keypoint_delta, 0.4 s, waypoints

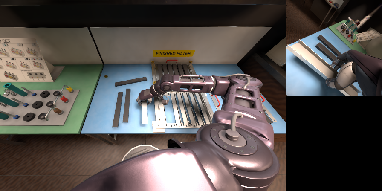R 5 502 280, -4 100 0, -100 -4 1, 27, tips 13 19 104, 20 59 105, 6 59 105, -9 35 47, -18 35 43. Base. Head -20 56. Camera 575, 0 83 56, 100 0 0

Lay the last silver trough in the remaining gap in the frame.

R602501503484499499514500499t501514497i499492498m500492497r499501500l500500500 B500500500 E501500
